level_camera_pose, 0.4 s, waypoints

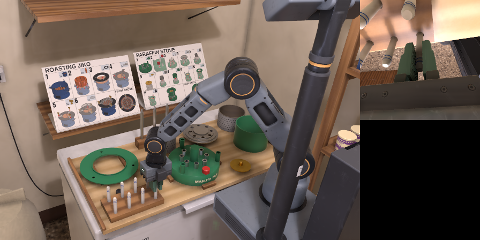R -42 827 927, 0 100 0, 86 0 51, 11. Base. Camera 925, 3 52 86, 100 -5 0
R490707482500600500586500551011 B500500500

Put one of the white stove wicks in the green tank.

R496693491500600500586500551007
